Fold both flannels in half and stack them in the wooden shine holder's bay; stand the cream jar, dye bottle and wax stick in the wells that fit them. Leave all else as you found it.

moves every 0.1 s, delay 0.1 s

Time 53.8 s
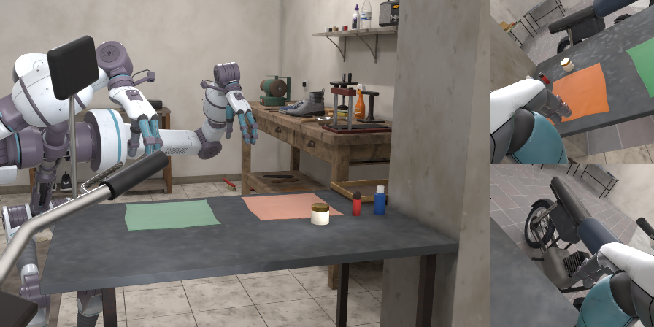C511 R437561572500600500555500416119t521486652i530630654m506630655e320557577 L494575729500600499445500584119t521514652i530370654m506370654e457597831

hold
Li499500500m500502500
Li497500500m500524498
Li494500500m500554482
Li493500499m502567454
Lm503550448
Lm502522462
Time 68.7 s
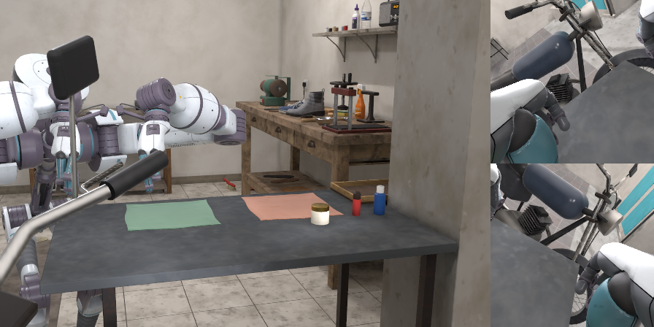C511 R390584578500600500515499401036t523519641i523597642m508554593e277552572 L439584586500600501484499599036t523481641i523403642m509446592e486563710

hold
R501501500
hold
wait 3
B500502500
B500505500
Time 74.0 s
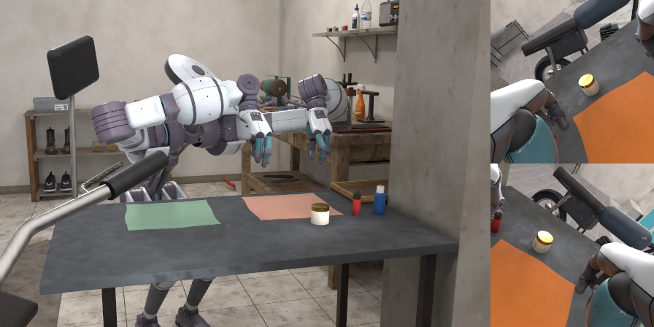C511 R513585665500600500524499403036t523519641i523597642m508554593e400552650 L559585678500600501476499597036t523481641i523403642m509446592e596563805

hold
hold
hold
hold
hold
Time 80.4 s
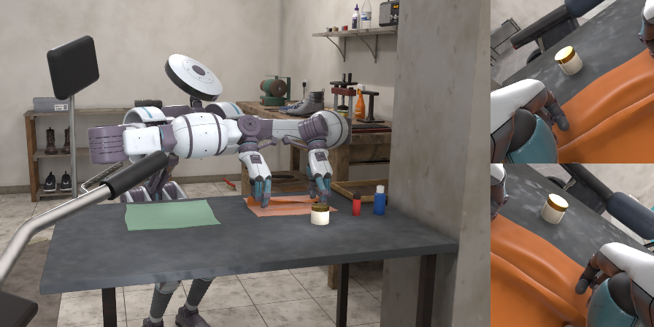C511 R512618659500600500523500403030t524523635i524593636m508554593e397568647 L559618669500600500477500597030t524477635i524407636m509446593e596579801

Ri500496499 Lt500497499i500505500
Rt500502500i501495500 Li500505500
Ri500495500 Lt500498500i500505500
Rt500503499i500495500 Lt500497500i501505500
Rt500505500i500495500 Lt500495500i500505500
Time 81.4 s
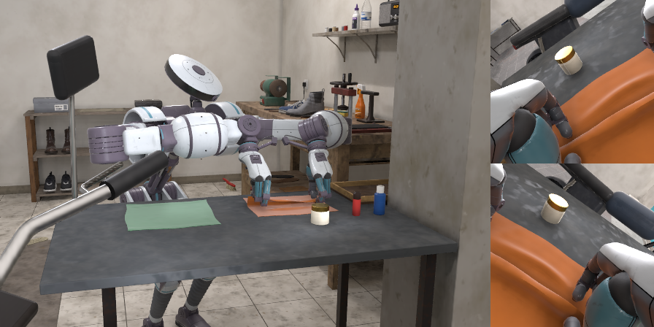C511 R512618659500600500523500403013t524533633i526579635m508554593e397568647 L559618669500600500477500597013t524467633i526422635m509446593e596579801

Rt500504500i501495500 Lt500496500i500505500
Rt500504500i500495500 Lt500496500i500505500
Rt500504500i500495500 Lt500496500i500505500
Rt500504500i500495500 Lt500496500i501505500
Rt500504500i501495500 Lt500496500i501505500
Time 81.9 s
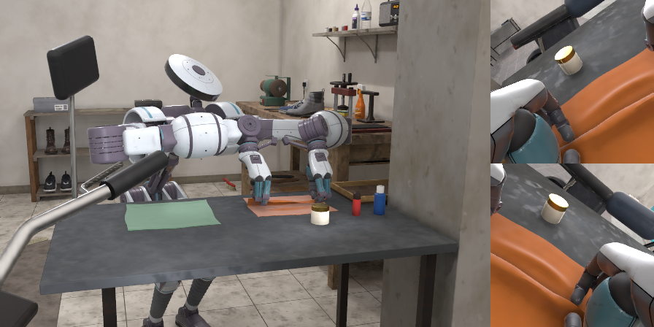C511 R512618659500600500523500403004t524538634i527571636m508554593e397568647 L559618669500600500477500597004t524462633i527429636m509446593e596579801

Rt500505500i501495500 Lt500495500i501505500
Rt500505500i501495500 Lt500495500i500505500
Rt500505499i500495499 Lt500495500i500505499
Rt500505500i500496499 Lt500495500
Rt500505500 Lt500495500
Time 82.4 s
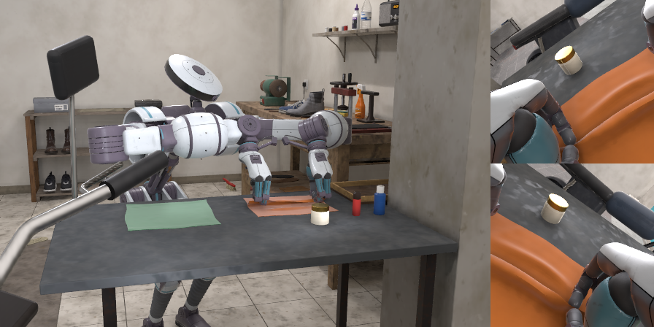C511 R512618659500600500523500403000t524544634i528565636m508554593e397568647 L559618669500600500477500597000t524456634i528436636m509446592e596579801

Rt500501499i500499499 Lt500494499
Rt501504497i501496497m500500499 Lt501497498
Rt501507496i501493496m500500496 Lt501495497i501506497m500500498
Rt501509496i502492495 Lt502492495i502508495m500501496
R500501500m500500496 L500501500i502508495
R500502500m500500496 L500502500m500500496
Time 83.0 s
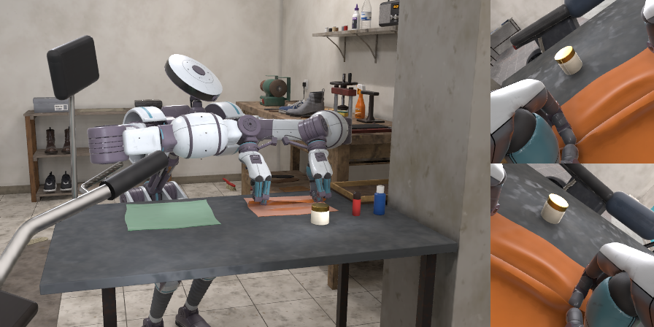C511 R512618659500600500523500403000t524545634i528564635m508554590e397568647 L559618669500600500477500597000t524454634i528436636m509446591e596579801

R500503500i501492496m500500496 L500503500t501492496m500500496
R500504499m500500496 L500504500m500500496
Rm500500496 L500505499m500500496
Rm500500496 Lm500500496
Rm500500496 L500502500m500500496
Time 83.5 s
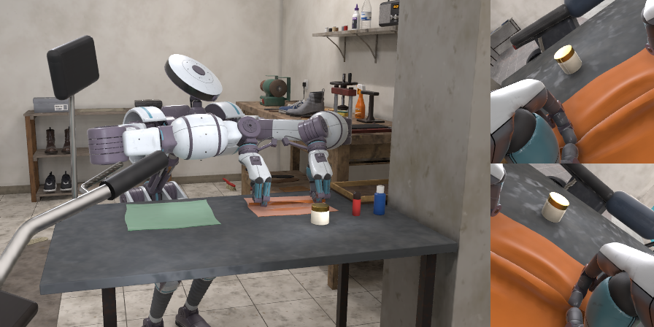C511 R512619659500600500523500403000t524546634i529564635m508554583e397569647 L559619669500600500477500597000t524453633i529437635m509446584e596579801

Rm500501497
Rm500501498 Lm500499498
R500501500m500501498 Lm500499498
Lm500498498
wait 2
R500499500 L500500500
R500496500 L500498500
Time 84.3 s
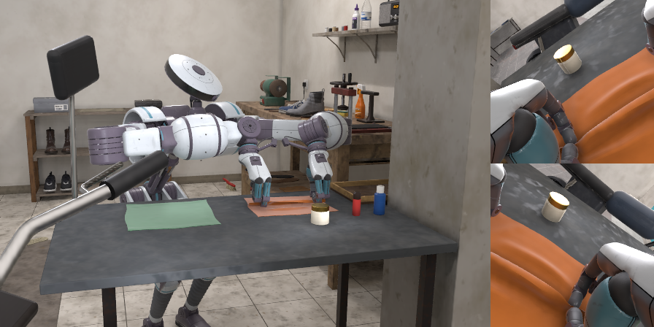C511 R512619659500600500523500403000t524546634i529564635m508556578e397569647 L559619669500600500477500597000t524453633i529437635m509444579e596579801

R500493500 L500494500
R500490500t501508496 L500490500
R500485500 L500485500
R500480500 L500481500
R500477500 L500477500e499487499
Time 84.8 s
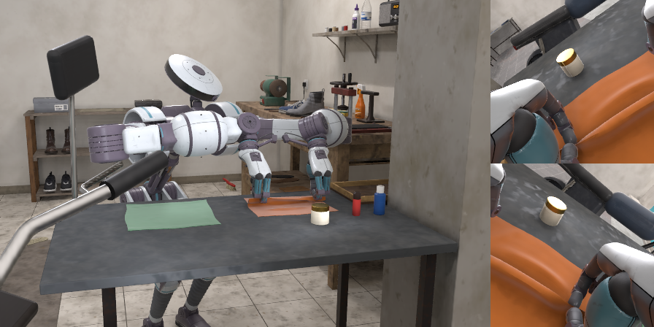C511 R512615659500600500523500403000t524546634i529564635m508556578e397567647 L559615669500600500477500597000t524453633i529437635m509444579e596578801

R500476500 L500475500e499486499
R500474500 L500474500e499487499
R501476500 L500477500e499488499
R501485500 L500485500e499494498
Le500498500
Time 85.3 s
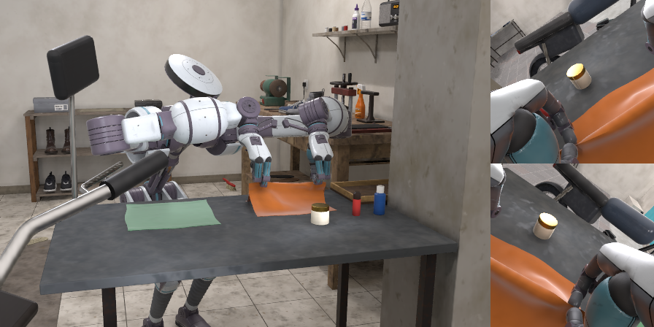C511 R512602659500600500523500403000t524546634i529564635m508556578e397561648 L559602669500600500477500597000t524453633i529437635m509444579e596571800

hold
hold
hold
R500481500 L500481500
R500462500 L501462500
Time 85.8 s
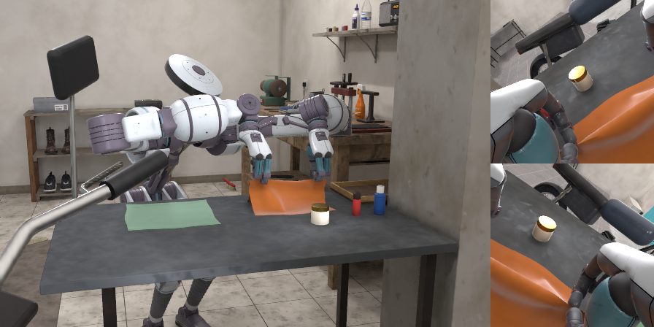C511 R512600659500600500523500403000t524546634i529564635m508556578e397560648 L559601669500600500477500597000t524453633i529437635m509444579e596571799

R504451503499500499500e506474506 L504451503498500499500e497477500
R510455507497499499500 L509454507496500499500e500480510
R524465515491499498500 L524466516492499498500
R538479523487499497500 L539480524488499497500
R549492527486499497500 L549492528486499497500
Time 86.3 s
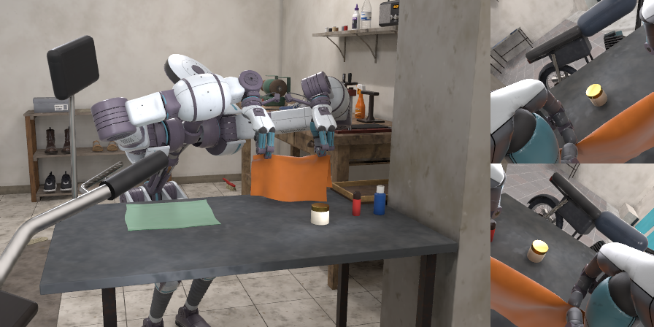C511 R516579661502600494523494403000t524546634i529564635m508556578e403549651 L564580671502600494476506597000t524453633i529437635m509444579e596563803

R553497526486499497500 L553498527486499497500e510519558
R554501521488499498500 L553500521488499498500e506516549
R554501517491499498500 L554501517491500498500e503513539
R555501513493500497500 L555501513493500498500e501511531
R556501512493500497500 L556501512494500499500
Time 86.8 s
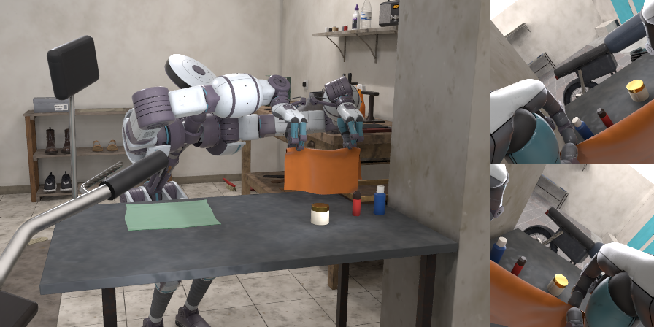C511 R544577673506596473524472407000t524546634i529564635m508556578e433542659 L591577683507596473476528593000t524453633i529437635m509444579e600571829

R556500512493499498500 L556500513494500499500
R556501513494499498500 L557501513494499498500
R556501512494500498500 L556500512493499498500e500508516
R556501512494500497500 L555500512494500498500e500506513
R556501512494499497500 L556500513494500498500e499507512
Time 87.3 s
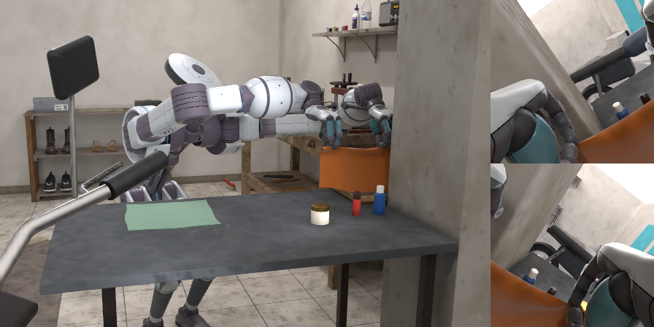C511 R574577679509592462523461411000t524546634i529564635m508556578e459540672 L621577689510592462477539589000t524453633i529437635m509444579e600577840

R556499512493499497500 L556499513493500498500e500507506
R556499512493500497500 L556500513493500498500e500508503
R553502512494499498500 L552501511494499498500e500508500
R533500507496499498500 L533500506496499499500
R511501501 L511500502
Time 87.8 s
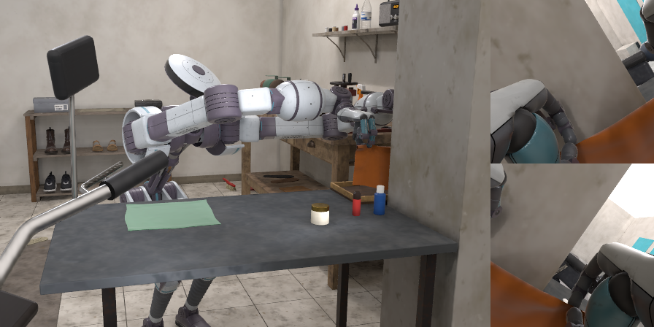C511 R603576685511588453522452415000t524546634i529564635m508556578e483542693 L651577696512587453478549584000t524453633i529437635m509444579e600580843

hold
hold
hold
hold
R502501501 L501501501
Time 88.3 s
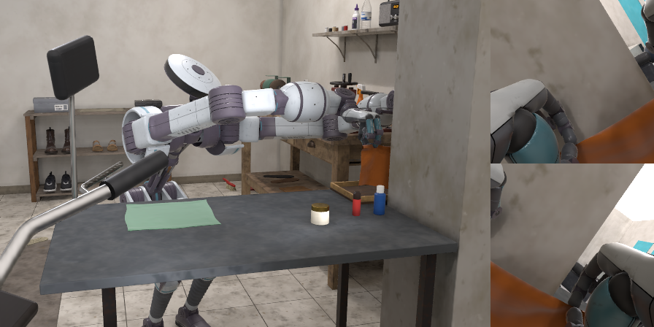C511 R606576685512587452522450416000t524546634i529564635m508556578e485543694 L654577696513587451478550584000t524453633i529437635m509444579e600581843

hold
hold
L500500500
hold
hold
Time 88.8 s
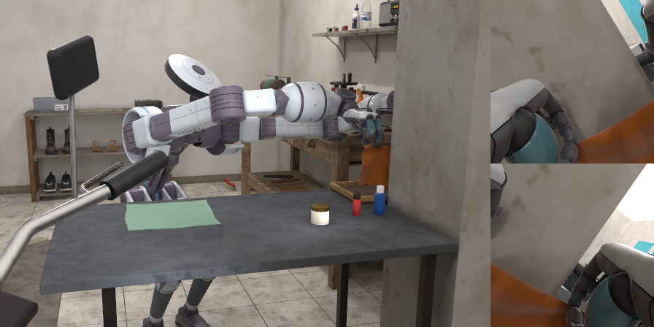C511 R607577686513587452522450416000t524546634i529564635m508556578e485543695 L654577697513587451478550584000t524453633i529437635m509444579e600581843

R502505494496500499500 L502504495497500499500
R503509490494500498500e502512496 L503509491494500498500
R502515496495500499500e503520494 L501516495495500499500
R499519505e504518495 L499518504
R496519514501500500500e504514498 L497518513501500500500
